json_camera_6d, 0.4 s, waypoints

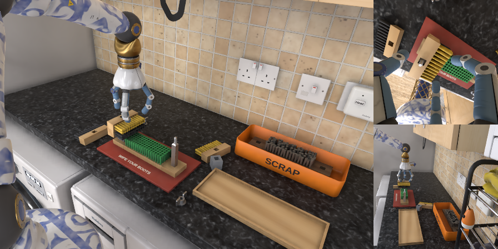R -170 -39 812, -7 84 54, 81 36 -46, 78, tips 0 -62 146, 35 20 146, -33 20 145. Base. Camera 526, 6 -86 -51
{"arm": {"position": [-0.170, -0.039, 0.812], "rotation": [0.581, -0.407, 0.705, 0.811, 0.363, -0.459], "gripper": 0.078, "thumb": [0.000, -0.062, 0.146], "index": [0.035, 0.020, 0.146], "middle": [-0.033, 0.020, 0.145]}, "base": [0.000, 0.000, 0.000]}

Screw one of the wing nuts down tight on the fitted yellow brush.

{"arm": {"position": [-0.161, -0.089, 0.875], "rotation": [0.588, -0.401, 0.702, 0.806, 0.355, -0.473], "gripper": 0.112, "thumb": [0.000, -0.068, 0.146], "index": [0.053, 0.030, 0.147], "middle": [-0.053, 0.031, 0.146]}, "base": [0.000, 0.000, 0.000]}
